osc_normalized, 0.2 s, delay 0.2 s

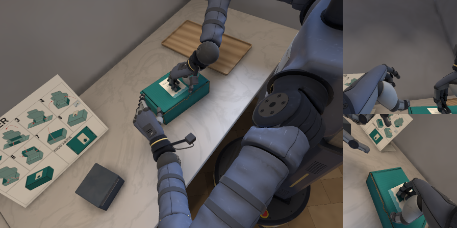R 442 47 111, 0 0 -100, 98 19 0, 47, tips 15 11 125, 21 72 125, 4 74 125, -13 71 122, -28 90 109. L 464 209 202, 54 -77 -33, -60 -7 -80, 42, tips 15 -8 124, 15 -85 125, 7 -43 74, -10 -40 66, -21 -39 60. Base. Camera 115 508 811, 36 -40 -84, -86 -50 -13

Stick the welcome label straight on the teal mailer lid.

[-0.001, 0.000, -0.040, 0.000, 0.000, 0.000, 0.47, -0.002, 0.011, -0.001, 0.000, -0.019, 0.000, 0.000, -0.020, 0.000, 0.000, -0.019, 0.000, 0.000, 0.000, 0.000, 0.000, 0.000, 0.000, 0.000, 0.000, 0.000, 0.12, 0.000, 0.000, 0.000, 0.000, 0.000, 0.000, 0.000, 0.000, 0.000, 0.000, 0.000, 0.000, 0.000, 0.000, 0.000, 0.000, 0.000, 0.000]
